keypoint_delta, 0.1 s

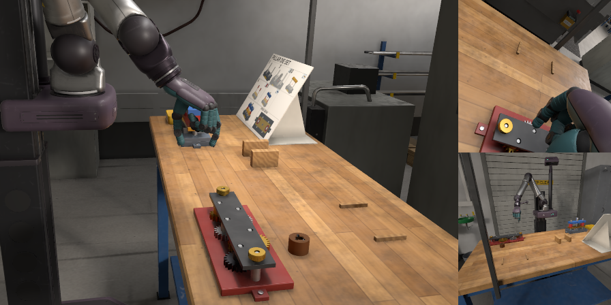R -57 269 906, 0 100 0, 100 0 -2, 33, tips 15 14 125, 15 80 126, 6 44 74, -10 40 66, -21 39 60. Base. Camera 447, 1 31 95, 100 -4 0

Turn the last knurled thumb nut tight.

done
